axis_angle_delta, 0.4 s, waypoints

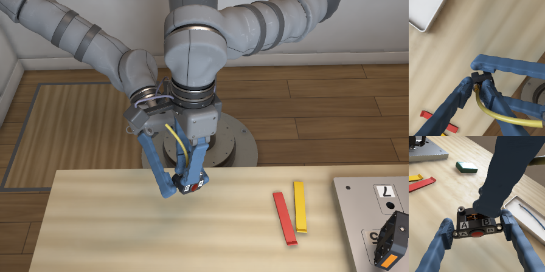R 677 42 78, 80 47 -37, 60 -62 51, 72. L 685 50 127, 20 -7 -98, -88 -45 -15, 13. Camera 1055 113 698, -62 -5 -78, -6 100 -2

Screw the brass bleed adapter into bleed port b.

right position: 0.0 -0.1 0.1; gripper: 6.2
left position: 0.0 0.1 0.0; rotation: -0.20 0.08 0.98 53.6
